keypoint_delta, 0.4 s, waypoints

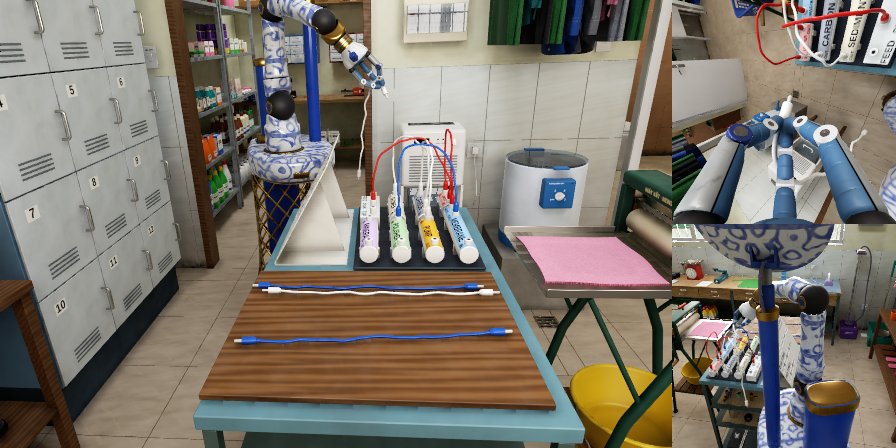R 131 130 1520, 66 75 -4, -62 57 54, 0, tips 0 -8 148, 5 3 146, -8 7 148. Base. Camera 1345, -1 37 93, 100 4 0

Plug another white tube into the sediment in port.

R500500500498503503503498498t500508496i493496496m509492494 B500506491
